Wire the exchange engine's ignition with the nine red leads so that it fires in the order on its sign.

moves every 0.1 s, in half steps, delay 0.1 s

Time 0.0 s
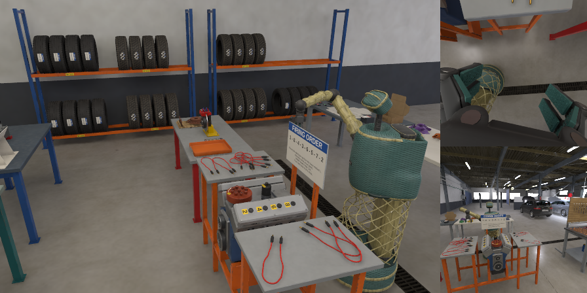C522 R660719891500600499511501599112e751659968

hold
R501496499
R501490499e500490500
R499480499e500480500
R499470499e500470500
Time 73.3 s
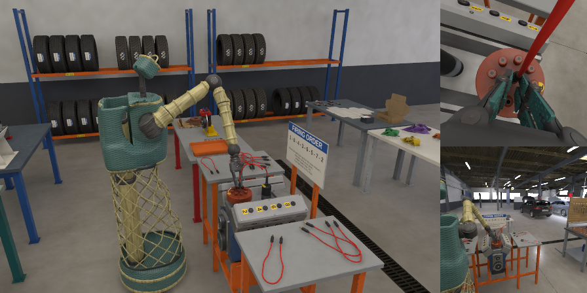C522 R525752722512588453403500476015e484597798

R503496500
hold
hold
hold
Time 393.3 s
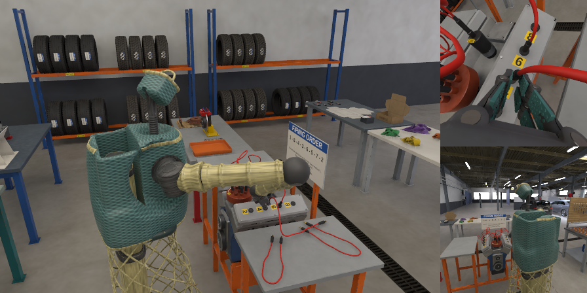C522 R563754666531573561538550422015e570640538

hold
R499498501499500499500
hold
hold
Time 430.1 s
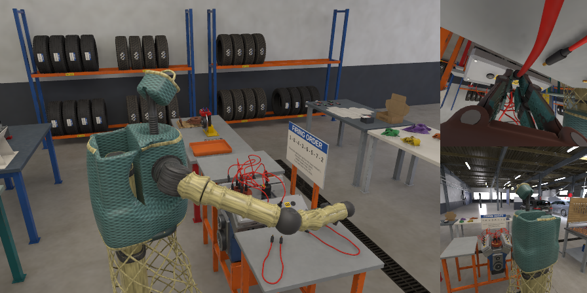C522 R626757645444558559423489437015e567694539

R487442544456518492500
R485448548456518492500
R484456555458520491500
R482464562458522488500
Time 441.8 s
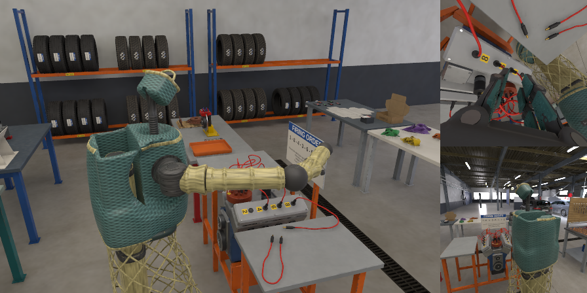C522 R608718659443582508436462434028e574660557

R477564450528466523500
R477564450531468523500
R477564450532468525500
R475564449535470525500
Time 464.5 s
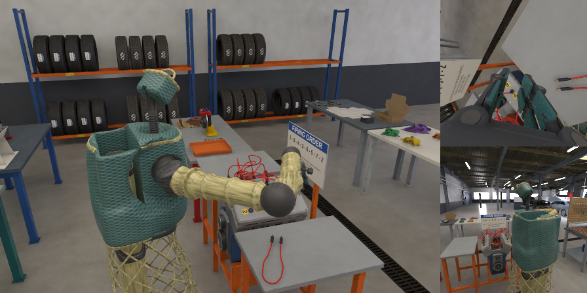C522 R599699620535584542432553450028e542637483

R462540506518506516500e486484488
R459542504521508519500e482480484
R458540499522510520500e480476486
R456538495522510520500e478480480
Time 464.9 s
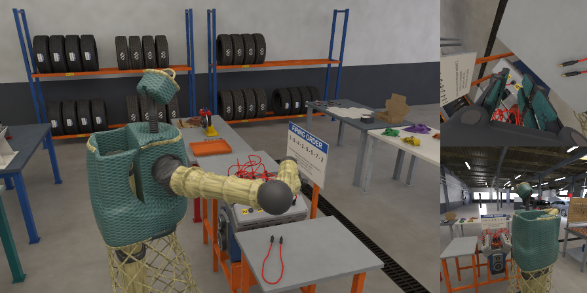C522 R592707622528581551424551460028e540634481

R455536494524512522500e479484484
R456534492525514523500e478484483
R458530491525514523500e478484483
R461526488524516522500e479486484
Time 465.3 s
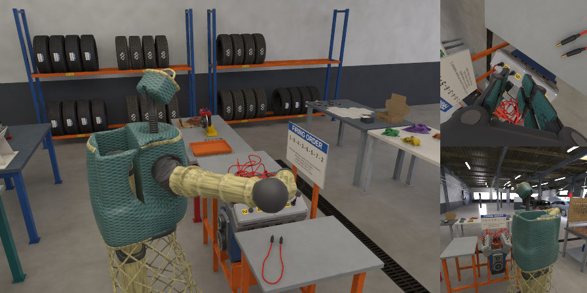C522 R582715620521575563414544476028e535630478

R461522485522516523500e479486484
R462518484524516524500e478488483
R466514485524518522500e478490483
R469512483522518520500e479490484
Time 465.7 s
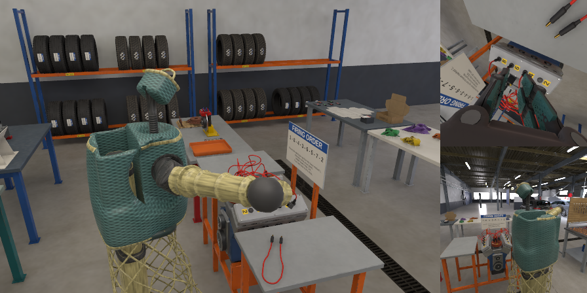C522 R573720617517564575405530497028e529627473

R472510483521516519500e480492486
R475506485521516519500e482492487
R478504486518516519500e483494491
R482502484515514516500e485496490
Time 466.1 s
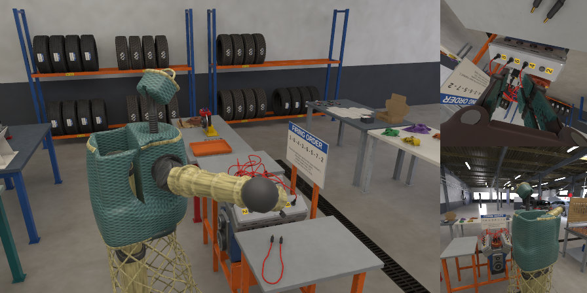C522 R568722614519555582402517511028e526626470

R483502486515512513500e486498488
R486502488514512512500e489498491
R490500490510510510500e492496497
R493500493507506507500e493498496
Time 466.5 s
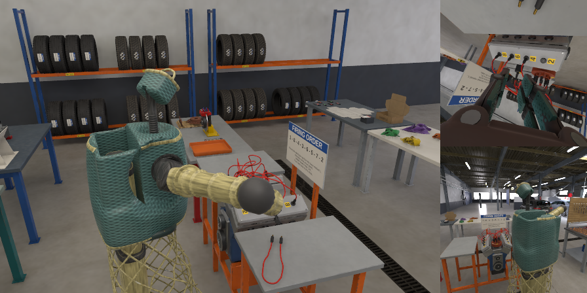C522 R565722610522547586403503523028e522625468

R494500497504504504500e496500496
R496500499
R497500500500502500500
Re501498504
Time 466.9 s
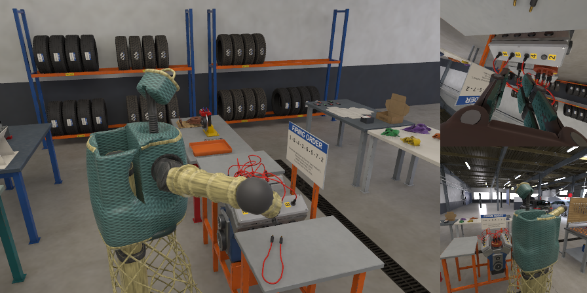C522 R564722609523545586403500526028e521625467

R500500503500500500500e500502500
Re499504496
hold
hold
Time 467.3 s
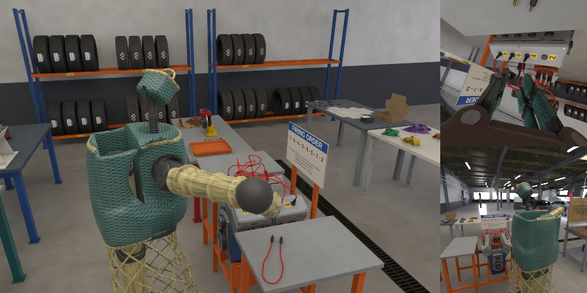C522 R564722609523545586403500526028e521625467

R499508501
R499518501
R499538501
R499556501
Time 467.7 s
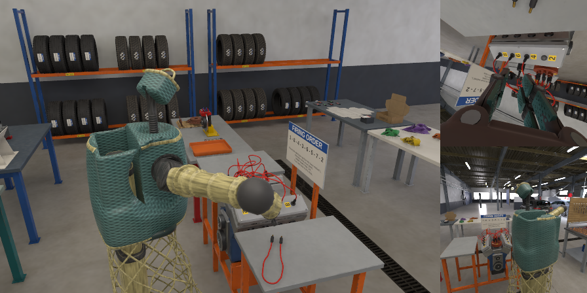C522 R564725609523545586403500526028e524626469

R500566503e543516530
R500572503e563494562
R499580501e583476595
R497586503500500500500e582496593
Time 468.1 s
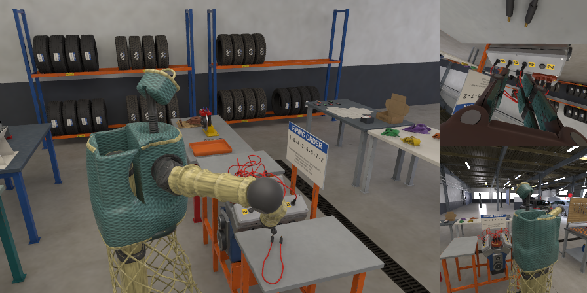C522 R564740609524545586404500526028e537626482

R497582503e561530563
R497570500501500501500
R499550496
R499530499
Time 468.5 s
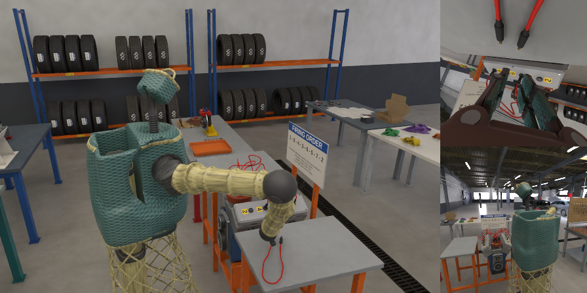C522 R564755609523544587404500526028e546631490

R500514503
R499506504
hold
hold
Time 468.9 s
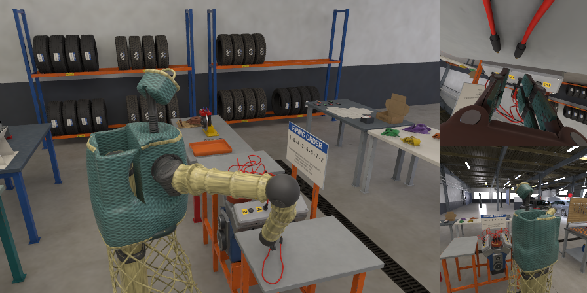C522 R564760609523544587404500526028e548635492

hold
R499500501
hold
R499504501
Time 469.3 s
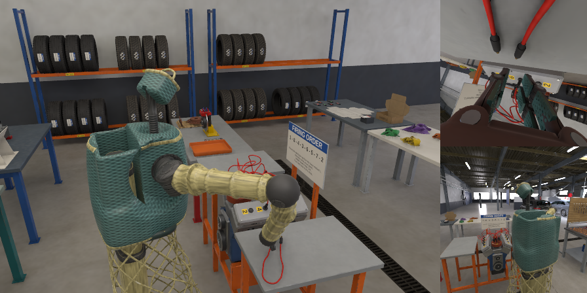C522 R564760609523544587404500526028e548635492

R501512501
R504526501499498499500
R506540500
R506544500
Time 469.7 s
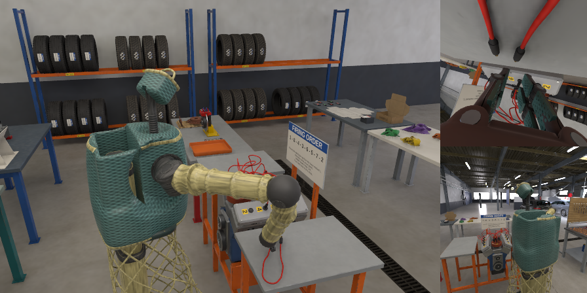C522 R564763609523545586403500526028e550637494

R503540500499500501500
R503528500
R501514501
R499506501
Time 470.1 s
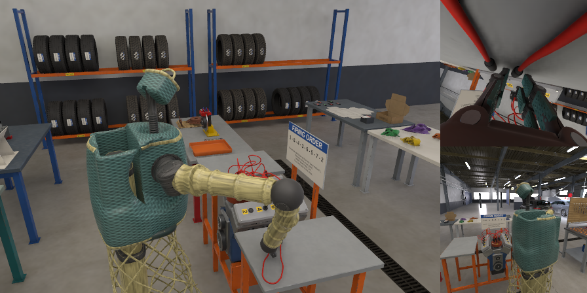C522 R565771609522545586403500525028e554642498

hold
hold
R500500500500500500472
hold
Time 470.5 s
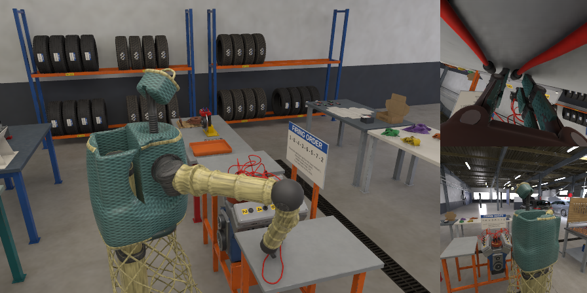C522 R565772609523545586403500525028e554643498

hold
hold
hold
hold
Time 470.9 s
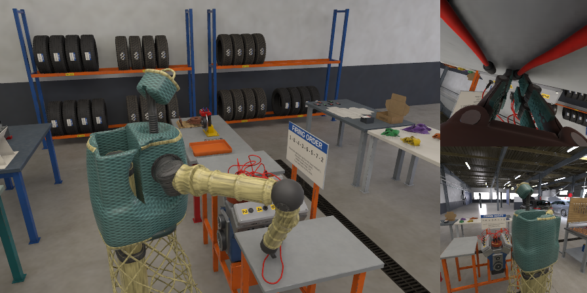C522 R565772609523545586403500525015e554643498

R499492501
R500482500
R506466500500500506500
R511456500500502514500
R525448500500504523500
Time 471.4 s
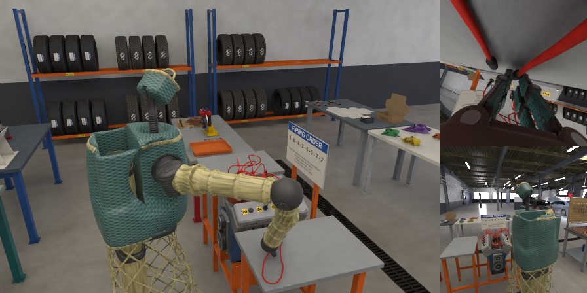C522 R566767609521546586403497526015e551637496

R537444498501506530500e491430514
R548450498499506534500
R554458501498508538500
R559462501499508542500
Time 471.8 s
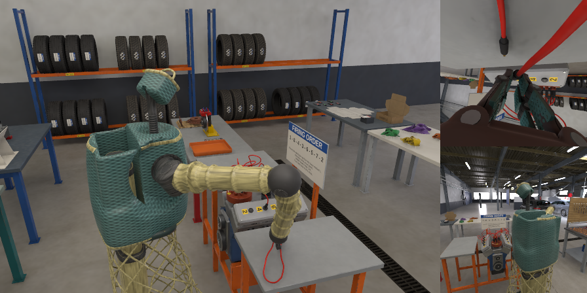C522 R574756608514549586408475529015e552621504

R562460498498510544500
R561460500495512547500
R557460504494512548500
R541466513494512548500
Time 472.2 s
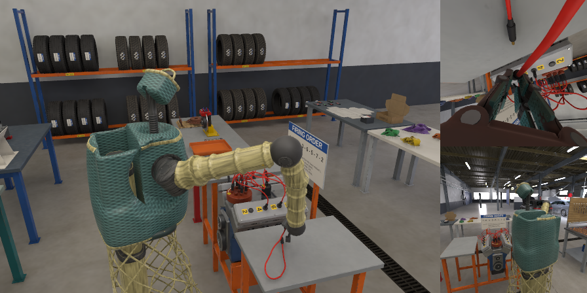C522 R586749607504553585421450535015e555607522

R521472524492514549500
R494482537489514549500
R468490548488514548500
R452496557487514546500
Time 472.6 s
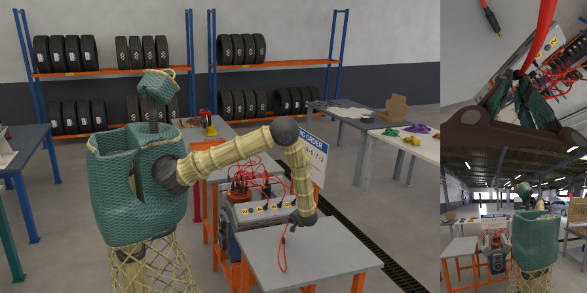C522 R591743612491557582447428545015e557598546

R444496560487514546500e497482600
R440498561485514548500
R441498563484516546500
R441498563482516545500
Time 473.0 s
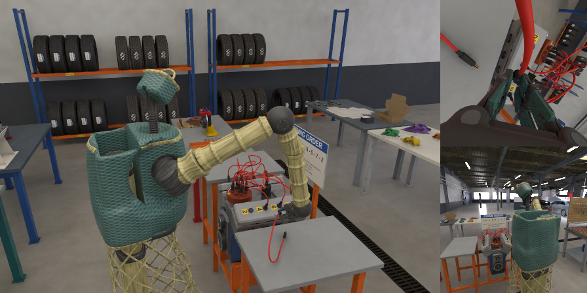C522 R578742626477560577484420558015e555593572

R441498560481514544500
R441498560478514544500
R441498563477516545500e476494604
R441500563477516542500
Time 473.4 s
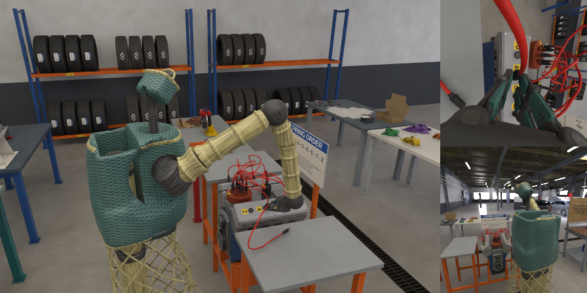C522 R567742637467561572512427568015e553591587

R441502560478514541500
R450508552478512538500
R460516545481512532500
R470530541485510525500
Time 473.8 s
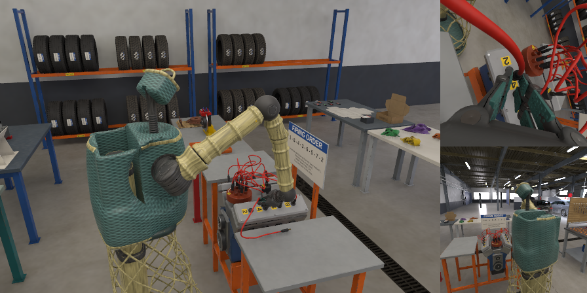C522 R555742650456561566539448575015e548592606

R480542534488506517500
R488546525491504511500e509544538
R493542518494504508500e509540530
R496534513
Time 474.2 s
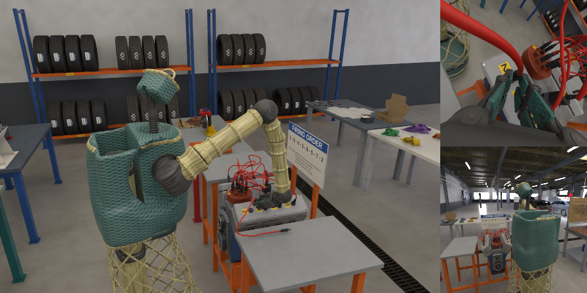C522 R551750658450560562550461577015e548600616

R496520507497502503500
R499508504
R499504501
hold
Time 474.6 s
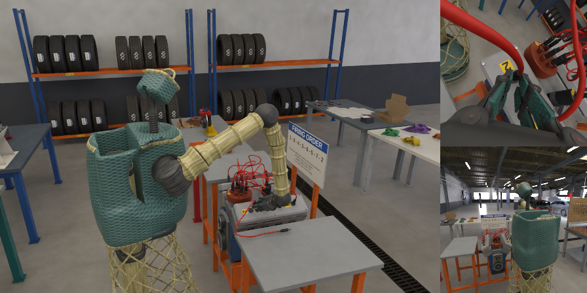C522 R550756660449560562553464577015e550605619

hold
R500500500
hold
hold
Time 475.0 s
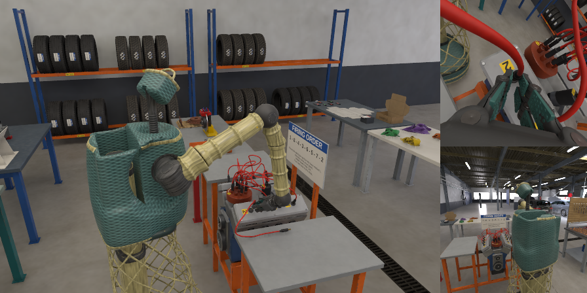C522 R550756660449560562552464577015e550605619

hold
hold
R501500499
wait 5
R497508508
R496516515
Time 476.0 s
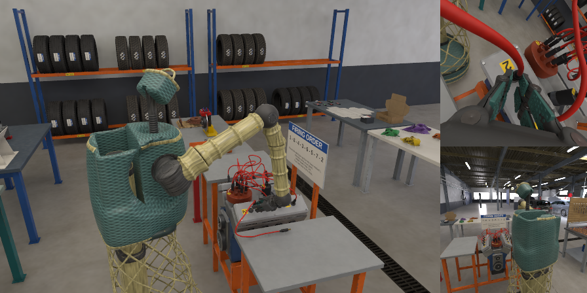C522 R550756660449560562552464577015e550606619

R497520520
R498518518
R497514511
R494508506
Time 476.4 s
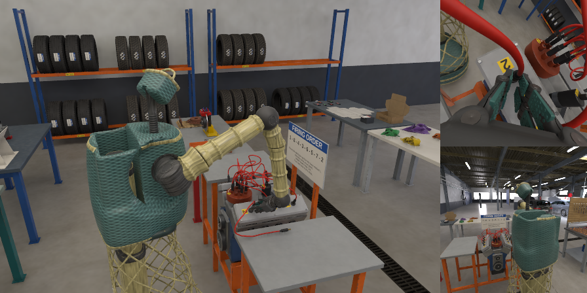C522 R550760663449560562552464577015e551609621

R494502503
R494502503
R496502504
R499504504
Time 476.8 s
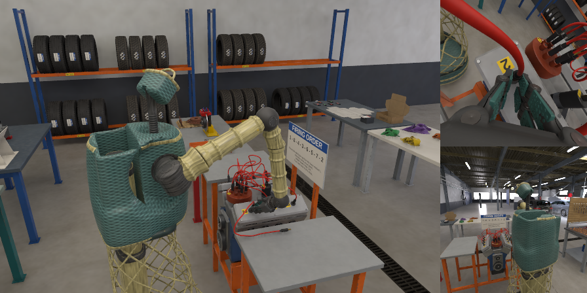C522 R549761664449560562553464577015e551610621

R500506503
R500508503
hold
R500504503
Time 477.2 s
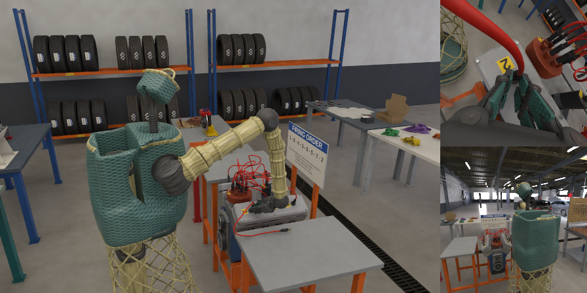C522 R549762664449560562552464577015e551611621

hold
hold
R497516508499508504500
R493528513496516510500
R491532514494520511500
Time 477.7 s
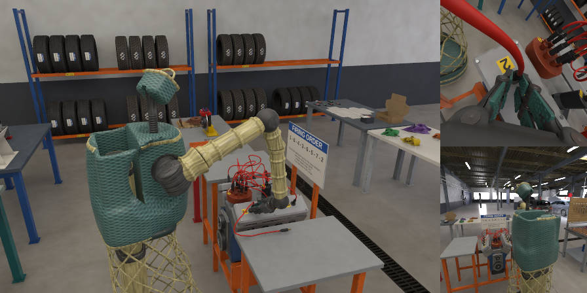C522 R548764665449558564556466575015e553614620

R491530514496514507500
R494530523499480484500e485516539
R498530530502454467500e465506570
R493534524496492487500e487512535
